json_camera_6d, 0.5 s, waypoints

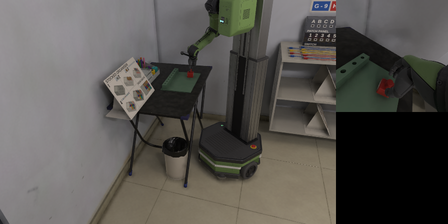R 183 -357 2138, -8 81 58, 26 -54 80, 38, tips 15 20 125, 24 73 125, 6 74 126, -10 40 66. Base. Camera 1628, -6 -85 -53
{"arm": {"position": [0.183, -0.357, 2.138], "rotation": [-0.962, -0.215, 0.168, 0.260, -0.541, 0.800], "gripper": 0.038, "thumb": [0.015, 0.020, 0.125], "index": [0.024, 0.073, 0.125], "middle": [0.006, 0.074, 0.126], "ring": [-0.010, 0.040, 0.066]}, "base": [0.000, 0.000, 0.000]}

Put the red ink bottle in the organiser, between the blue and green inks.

{"arm": {"position": [0.184, -0.346, 2.144], "rotation": [-0.952, -0.233, 0.198, 0.296, -0.537, 0.790], "gripper": 0.038, "thumb": [0.015, 0.019, 0.124], "index": [0.024, 0.073, 0.125], "middle": [0.006, 0.074, 0.126], "ring": [-0.010, 0.040, 0.066]}, "base": [0.000, 0.000, 0.000]}
